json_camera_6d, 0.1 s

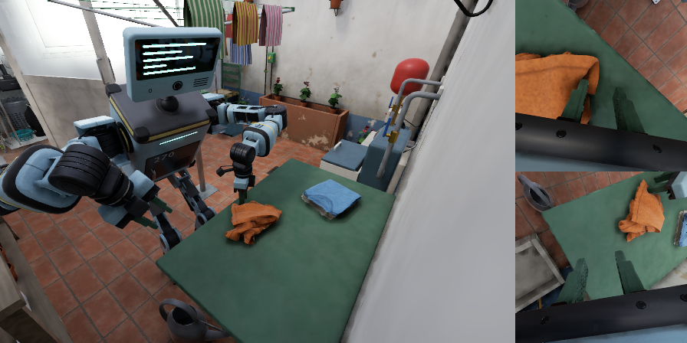R -239 110 562, 32 54 78, 61 -75 26, 38. L -58 112 923, -3 84 54, 16 -53 83, 35. Base. Camera 1409, 3 -84 -55
{"right": {"position": [-0.239, 0.110, 0.562], "rotation": [-0.725, -0.391, 0.567, 0.610, -0.747, 0.264], "gripper": 0.038}, "left": {"position": [-0.058, 0.112, 0.923], "rotation": [-0.986, -0.110, 0.121, 0.162, -0.534, 0.830], "gripper": 0.035}, "base": [0.000, 0.000, 0.000]}

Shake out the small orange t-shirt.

{"right": {"position": [-0.240, 0.110, 0.562], "rotation": [-0.725, -0.391, 0.567, 0.610, -0.748, 0.264], "gripper": 0.038}, "left": {"position": [-0.058, 0.115, 0.918], "rotation": [-0.986, -0.110, 0.122, 0.162, -0.534, 0.830], "gripper": 0.035}, "base": [0.000, 0.000, 0.000]}
